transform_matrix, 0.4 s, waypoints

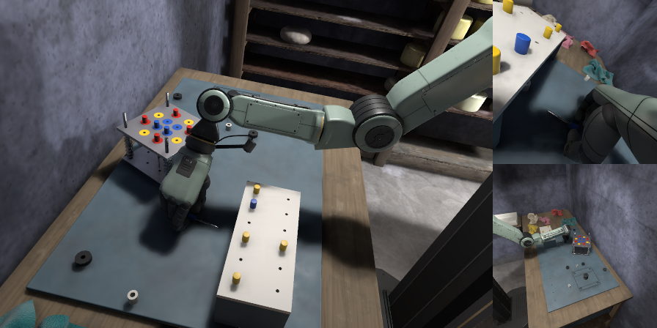R 688 201 893, 0 0 -100, 27 96 0, 10, tips 22 35 129, 23 77 131, 8 52 87, -13 49 78. Base. Camera 547 664 1493, 5 -75 -66, -98 -17 12
matrix: -0.963 0.271 -0.002 0.688 0.271 0.963 -0.001 0.201 0.002 -0.002 -1.000 0.893; gripper: 0.010; thumb: 0.022 0.035 0.129; index: 0.023 0.077 0.131; middle: 0.008 0.052 0.087; ring: -0.013 0.049 0.078
base: 0.000 0.000 0.000

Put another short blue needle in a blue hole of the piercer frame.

matrix: -0.963 0.271 -0.002 0.688 0.271 0.963 -0.001 0.201 0.002 -0.002 -1.000 0.898; middle: 0.008 0.052 0.090; ring: -0.013 0.049 0.080
